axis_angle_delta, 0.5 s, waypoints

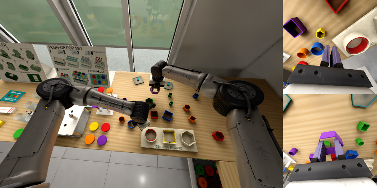R 628 -54 96, 0 0 -100, 0 -100 0, 27. L 381 26 75, 0 0 -100, -76 -65 0, 7. Base. Camera 229 7 628, 54 5 -84, 10 -100 0

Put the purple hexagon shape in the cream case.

right position: 0.0 0.0 0.0; gripper: 3.0
left position: 0.0 0.0 0.0; rotation: 0.06 0.44 -0.89 0.3; gripper: 0.9
base: 0.0 0.0 -3.3
